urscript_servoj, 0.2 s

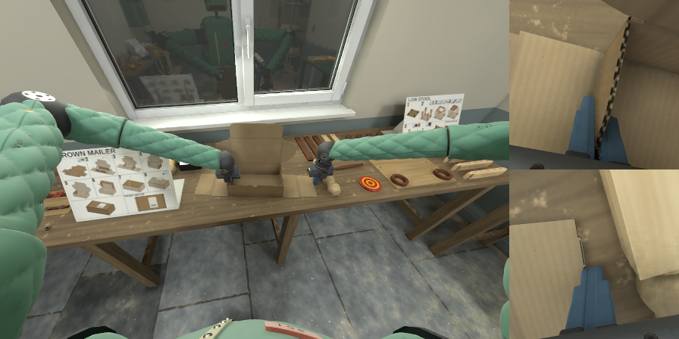R joints 96 51 -124 106 82 -60 52, 737 -315 13, 5 -1 -100, 7 -100 1, 0. L joints 96 35 -125 111 55 -56 92, 754 122 18, 39 0 -92, 0 -100 0, 3. Torso joints 722. Base. Head 0 43. Camera 147 -2 665, 73 0 -69, 0 -100 0
servoj([1.6820, 0.8948, -2.1617, 1.8456, 1.4346, -1.0393, 0.9134]) # right
rq_move(255) # right
servoj([1.6696, 0.6174, -2.1755, 1.9438, 0.9514, -0.9852, 1.5973]) # left
rq_move(249) # left
set_torso([0.722])
set_base([0.000, 0.000, 0.0000])
set_head([0.0004, 0.7495])

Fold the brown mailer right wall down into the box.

servoj([1.6862, 0.9421, -2.1412, 1.9038, 1.3637, -0.9741, 0.9744]) # right
servoj([1.6609, 0.6140, -2.1762, 1.9419, 0.9255, -0.9909, 1.6217]) # left
rq_move(253) # left
set_torso([0.721])
set_base([0.000, 0.000, 0.0003])
